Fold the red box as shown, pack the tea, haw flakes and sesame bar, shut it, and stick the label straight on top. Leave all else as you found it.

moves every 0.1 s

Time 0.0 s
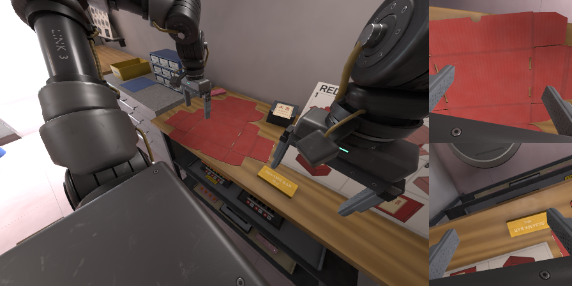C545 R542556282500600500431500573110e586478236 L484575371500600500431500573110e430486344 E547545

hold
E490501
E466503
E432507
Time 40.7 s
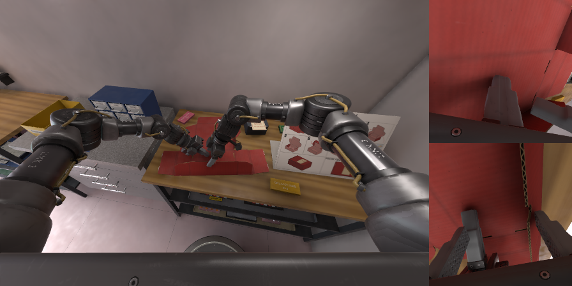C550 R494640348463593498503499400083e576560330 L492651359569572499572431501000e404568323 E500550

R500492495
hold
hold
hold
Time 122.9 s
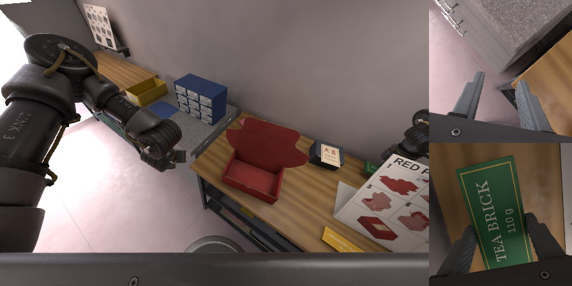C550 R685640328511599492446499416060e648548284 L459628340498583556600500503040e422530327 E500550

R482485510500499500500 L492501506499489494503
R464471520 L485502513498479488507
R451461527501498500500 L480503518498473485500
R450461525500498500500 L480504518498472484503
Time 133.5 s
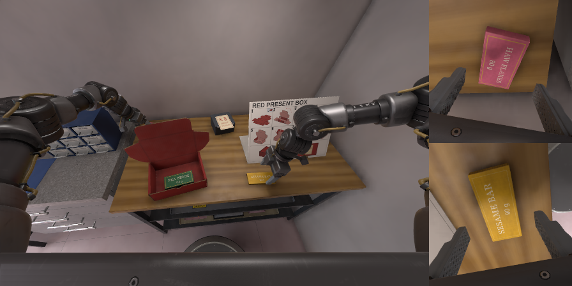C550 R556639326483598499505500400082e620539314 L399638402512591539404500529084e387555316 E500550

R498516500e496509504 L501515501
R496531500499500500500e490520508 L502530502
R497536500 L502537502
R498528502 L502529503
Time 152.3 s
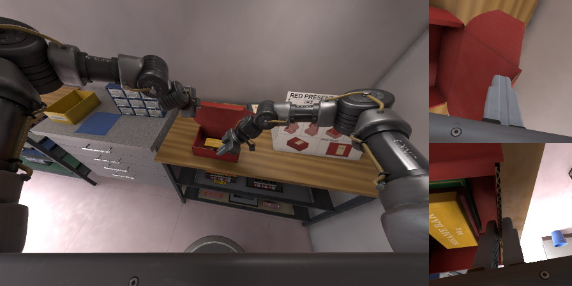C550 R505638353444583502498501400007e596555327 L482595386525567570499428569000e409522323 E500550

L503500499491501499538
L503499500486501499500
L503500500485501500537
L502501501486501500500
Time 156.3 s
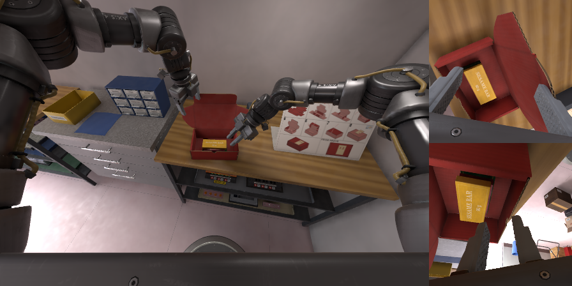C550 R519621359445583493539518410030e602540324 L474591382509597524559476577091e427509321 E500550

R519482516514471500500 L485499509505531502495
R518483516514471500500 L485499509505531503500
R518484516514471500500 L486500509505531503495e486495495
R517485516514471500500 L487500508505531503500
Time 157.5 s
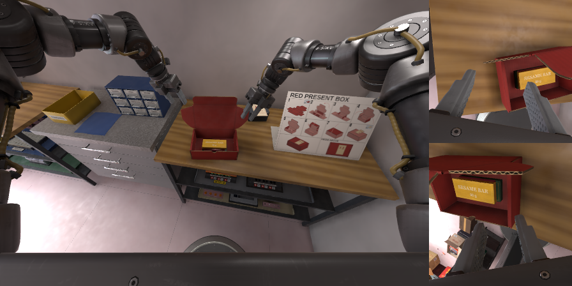C550 R537603378460590484588543522037e586522325 L460591390529594518588481457062e412511320 E500550

R506489513514471500500e482494502 L492502501505531503495e500506503
R506491513514471500500e483495502 L493503501505531503500e502507503
R505491513514470500500e483496501 L493504500505532503495e504507504
R504491512514471500500e485497501 L493504500504532503500e506507504
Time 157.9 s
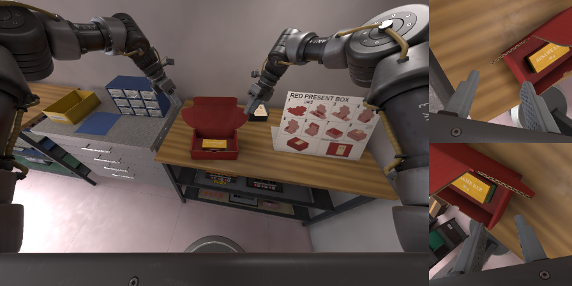C550 R539600383465593487570535562037e580520326 L457593390531594510562488423052e413514321 E500550

R502492512514471500503e487497501 L493504499505532503495e508506504
R502493511514471500500e490498500 L493505499505531503500e510506505
R500494510514471500500e491498500 L494505499505531502495e511506505
R499495509514471500500e493499500 L493505499504532502500e514506505
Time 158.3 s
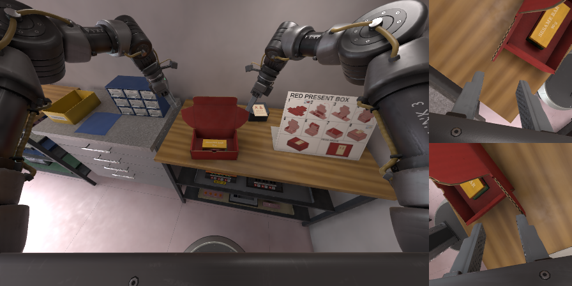C550 R539597387469595492539520590040e575519326 L454595390531595503524495403042e417517323 E500550

R497497509514471500500e495499500 L493505499504530503500e514505505
R496497508514471500500e497499500 L496504499503519502500e511504504
R496498507513472500503e499499500
R497499504508482500500e500498499 L499500499500501500500
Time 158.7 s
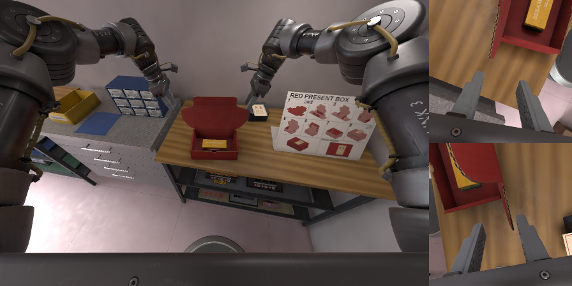C550 R538596390471596498501503600040e574518326 L452596389529596499502499400042e420518324 E500550

Re501499500
L500499500
hold
hold
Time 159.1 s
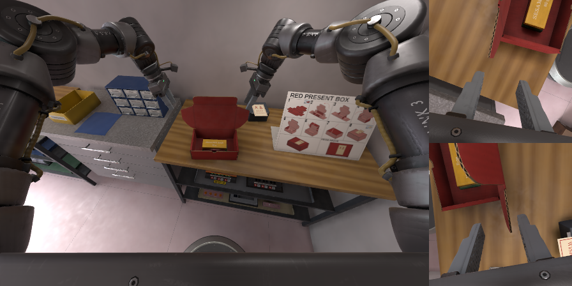C550 R538596391471596498499501600043e574518326 L452596389529596499501498400042e421518324 E500550

hold
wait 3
L499500499
hold
hold
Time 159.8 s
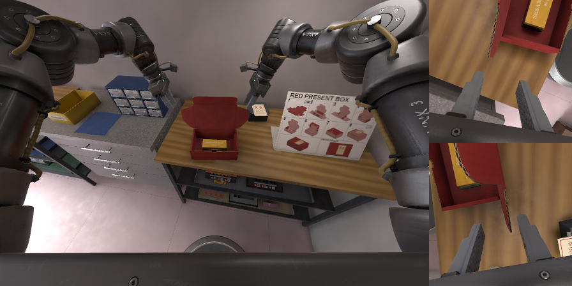C550 R538596391471596498499502600043e574518326 L452596389529596499502498400042e420518324 E500550

hold
R499496493495511500500 L507494497499488499505
R497492487490522500500 L513488495497476497510
R496491483486529500500 L517484493496470496500
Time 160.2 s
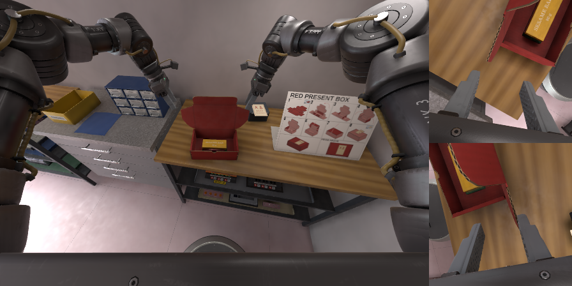C550 R537594387470595496518510598043e574517326 L455593388531595503522496403052e417517323 E500550

R494493483486529500497 L516484493495469496505
R494498484486529500500 L516485494495469496500
R494502484486529500500 L516487496495469496505
R494506485486529500500 L516488497495470497500
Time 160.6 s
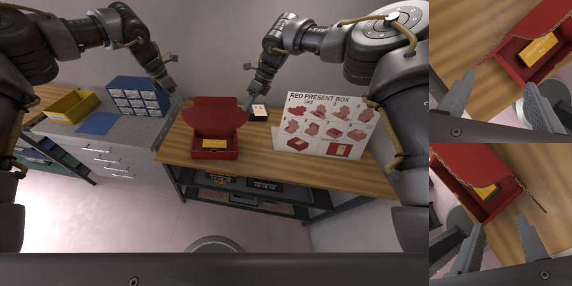C550 R535593382468594490551526582040e577518326 L461588386533594510556489418061e411517322 E500550

R492507485486529500500 L515487497495469497505
R492510484486530500500 L515487497495469496500
R492511484486529500500 L513489498495469496505
R492513485486529500500 L513490499495469496500
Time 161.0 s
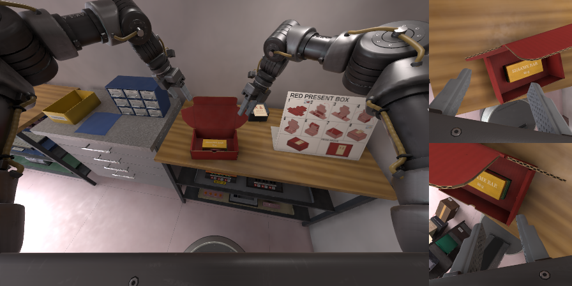C550 R531598375463592486580539545040e583524327 L467583385532593519587480454071e410517321 E500550

R491514486486529501500e519517500 L514491500495469496505
R491516486486530501500 L513492501496469496500
R491516486486529500500 L513493502496469497505
R491516486486529500500 L511494502495469497500
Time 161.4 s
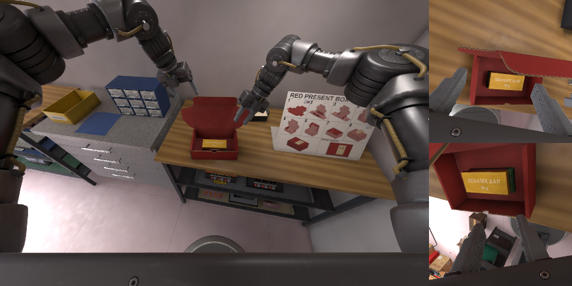C550 R528603370457589485590544506040e591532327 L472580386528593525596474490081e412517322 E500550

R491516487486529500497 L511495503495469496505e517491501
R492517487486530500500 L511497504495469496500e518489500
R491517486486529501500 L511497504495469496504e522487500
R492516486486529501500 L510499505495469497500e524492501
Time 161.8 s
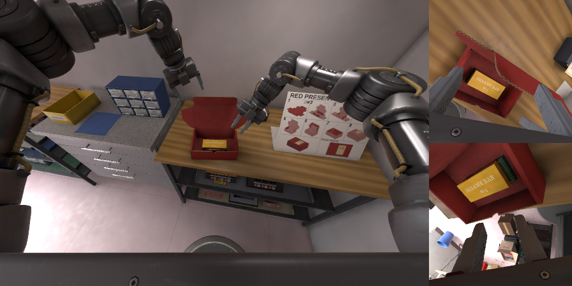C550 R525610365451586487583541462037e598543326 L476578387521593529589470533090e420514322 E500550

R492516487486529500500 L510500505496469497505e526492500
R491516488486529500500 L510501506496469497500e528495501
R491517487485530500500 L510502507496469496505e531495501
R491516487485530500500 L511503508495469496500e534498501
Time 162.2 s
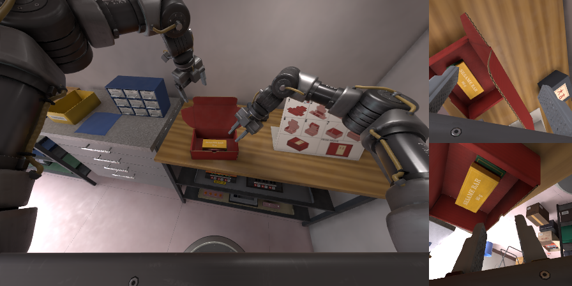C550 R521617359446584491556527422037e603554324 L481579390511595530562469573100e431511323 E500550

R492517488486529500497 L512504507495469496505e537499500
R491517488486529500497 L513505507495469497500e541504499
R491517488486529500500 L513507508496469497505e544507498
R491517488486530500500 L514508509496469497500e549512497
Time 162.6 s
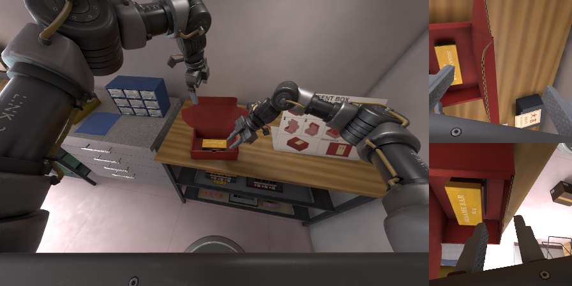C550 R517624354444583497520510402034e606563321 L486581393504596527523473593110e447512323 E500550

R492516490487528500500 L513507508496471497500e550514495
R494510493492518501500 L509504505497481498500e535512496
L504501502e515507498
R499500500499501500500
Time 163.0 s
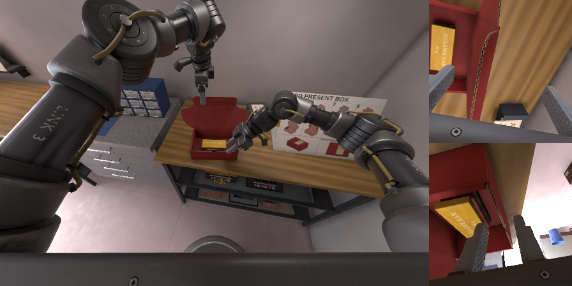C550 R515628352443582501498501400034e606569319 L489583395500597524501476597110e461517322 E500550

hold
R499500500
R496506500 L500504501
R488517500 L499510502
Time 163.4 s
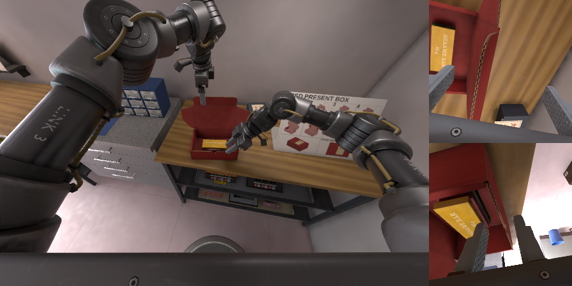C550 R515628352444583501499500400034e606570320 L489583395500597524502476597110e462517322 E500550

R481526499500500499492 L497518504
R480527500 L497523505499500499500
R486519500 L498524505498500499500
R494509500500500500493 L500523504498500500500
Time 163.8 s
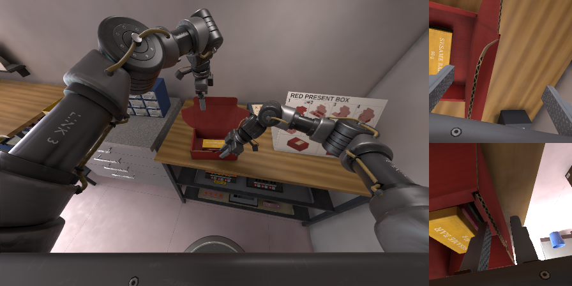C550 R508638352445583501499500400019e600575321 L488593397501597522501478597110e462523323 E500550

L502521504498500501500
R501499500500500501493 L502519503
L500517503
R500500500500500500496 L498515504
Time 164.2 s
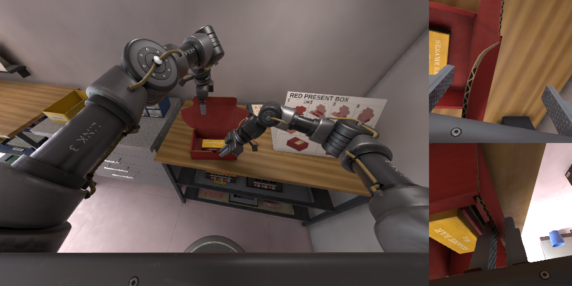C550 R508638352444583500499500400006e599576321 L488600398500598521502479598110e466531324 E500550

L498515496e485500505
R500500499500500500497 L499514482e462486508
L499515471503500500500e443485511
L499517468507501500500
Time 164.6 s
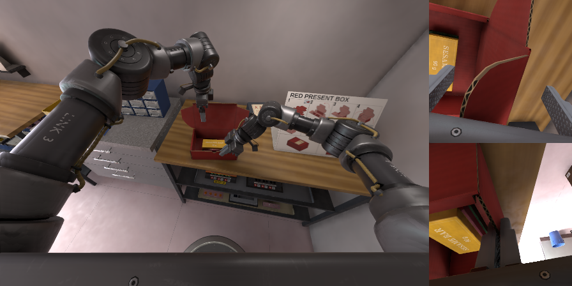C550 R508638352444583501499500400003e599576321 L488606391500597523501477597110e454528327 E500550

L499520474512501500500
L500524481514501499500
R500500500500500500504 L500526491515500499500
L500525502516500499500
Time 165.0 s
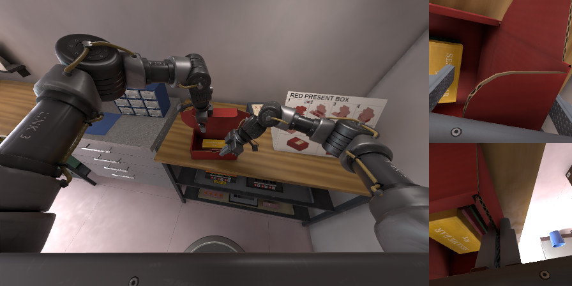C550 R508638352444583501499500400003e600576321 L488614385501591542502458591110e438530329 E500550

L500521510517500500500
L500513515518500500500
L500507515517500499500
L500503515517500499500
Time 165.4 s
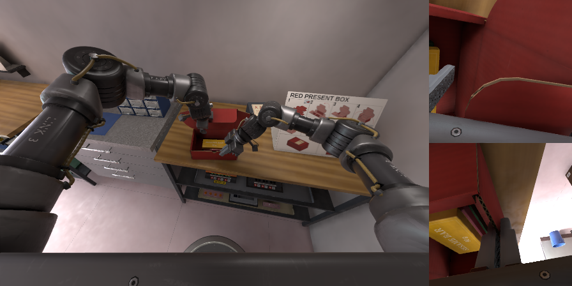C550 R508638352444583501499500400003e599576321 L488618390502579562501438579110e435535330 E500550

L500502511513500500500
L500502506
hold
hold
hold
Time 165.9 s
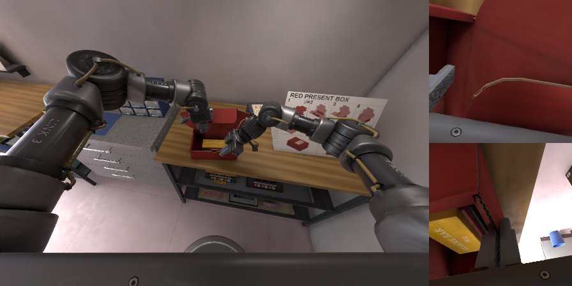C550 R508638352444583501499500400003e599576321 L488619392501573568501432573110e435537330 E500550

hold
hold
R500500501
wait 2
L499489489489500500500
R500500501500500500517 L499475477477500501500
L499460472470500501500e503462493
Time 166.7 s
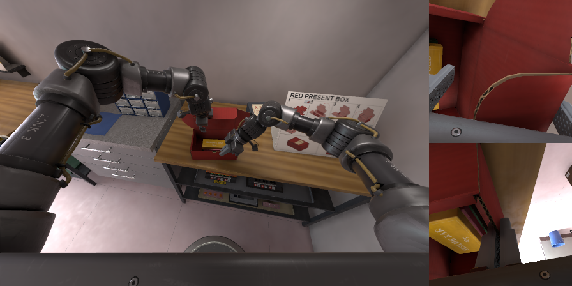C550 R508638352444583500499499400003e599576321 L488614388501582557502443582110e435532329 E500550

R500500500501500500523 L499455472469500501500e511460491
L499448475472500500500e518452487
R501499500500500500500 L499446479477502501495e522452484
R505492500 L493461492487512502500e509465487
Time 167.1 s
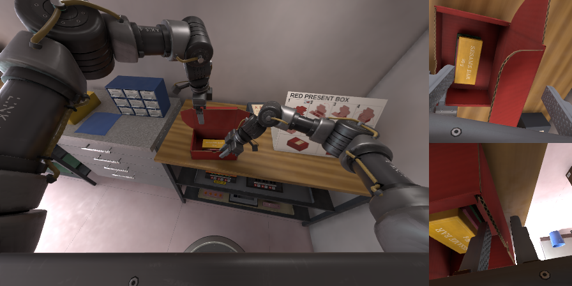C550 R508638352444583501499500400026e599576321 L487596378501597523503477597110e440515324 E500550

R511483499500500500504 L487482505497523502493e492482493
R516475500 L481497514503530501495
R518472501501498500500 L480500515505532501492
R520474505505489500500 L481500514505532501500
